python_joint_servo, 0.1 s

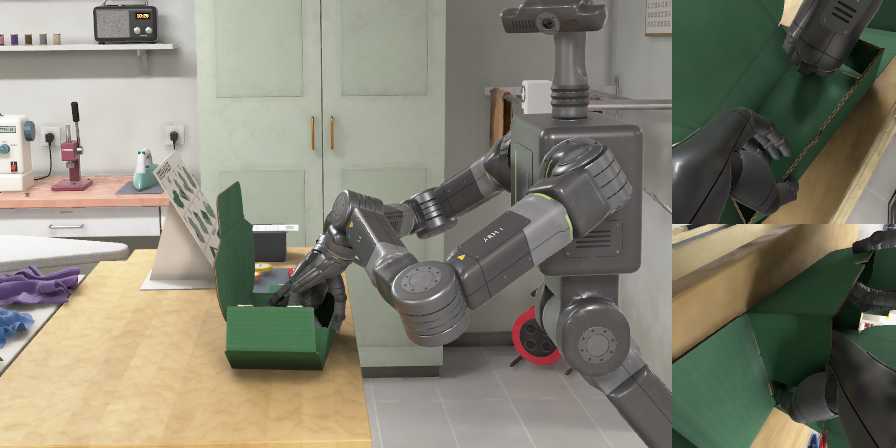R joints 45 47 -59 112 46 -50 -50, 502 -143 22, 70 -15 -70, 1 98 -20, 0, tips 13 42 123, 21 57 125, 4 53 124, -12 49 121, -27 53 109. L joints 60 27 -66 112 47 -86 46, 424 28 59, -14 4 -99, -87 46 15, 26, tips 12 -26 123, 21 -64 123, 4 -70 124, -13 -70 122, -28 -72 109. Torso joints 315. Base. Camera 436 1831 581, -2 -98 -19, -100 2 -1
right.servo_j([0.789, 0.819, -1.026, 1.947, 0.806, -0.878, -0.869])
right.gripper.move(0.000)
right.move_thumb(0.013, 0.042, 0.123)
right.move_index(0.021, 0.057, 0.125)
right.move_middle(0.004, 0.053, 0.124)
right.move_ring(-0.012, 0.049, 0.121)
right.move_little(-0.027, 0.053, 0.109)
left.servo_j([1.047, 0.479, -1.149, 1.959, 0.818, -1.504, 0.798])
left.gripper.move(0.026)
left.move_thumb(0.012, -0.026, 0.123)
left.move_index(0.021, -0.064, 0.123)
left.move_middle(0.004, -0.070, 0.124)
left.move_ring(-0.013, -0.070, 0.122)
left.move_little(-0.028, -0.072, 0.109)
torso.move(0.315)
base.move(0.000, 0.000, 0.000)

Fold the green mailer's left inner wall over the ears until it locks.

right.servo_j([0.782, 0.814, -1.035, 1.931, 0.801, -0.874, -0.875])
right.move_thumb(0.014, 0.061, 0.115)
right.move_index(0.020, 0.044, 0.120)
right.move_middle(0.004, 0.051, 0.124)
right.move_ring(-0.012, 0.049, 0.120)
right.move_little(-0.028, 0.053, 0.109)
left.servo_j([1.056, 0.439, -1.140, 1.927, 0.839, -1.578, 0.880])
left.gripper.move(0.008)
left.move_thumb(0.016, -0.039, 0.119)
left.move_little(-0.028, -0.073, 0.109)
